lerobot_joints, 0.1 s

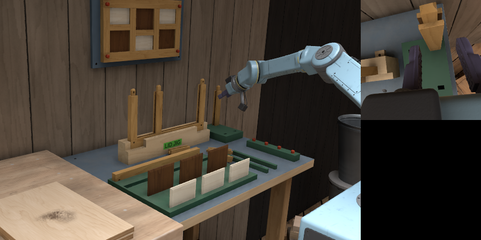R joints 41 72 45 51 -36 22 -23, 837 -298 147, 79 0 -61, 0 -100 0, 40. Torso joints 587. Base. Camera -202 987 511, 67 -68 -28, -70 -71 5
{"j1.pos": 41.2, "j2.pos": 71.8, "j3.pos": 44.7, "j4.pos": 51.0, "j5.pos": -36.2, "j6.pos": 22.5, "j7.pos": -23.1, "grip.pos": 56, "t1.pos": 587.5, "forward.pos": 0.0, "left.pos": 0.0, "turn_left.pos": 0.0}

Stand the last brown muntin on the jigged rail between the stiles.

{"j1.pos": 40.0, "j2.pos": 73.6, "j3.pos": 45.3, "j4.pos": 47.3, "j5.pos": -36.4, "j6.pos": 23.7, "j7.pos": -24.7, "grip.pos": 52, "t1.pos": 587.3, "forward.pos": 0.0, "left.pos": 0.2, "turn_left.pos": 0.0}
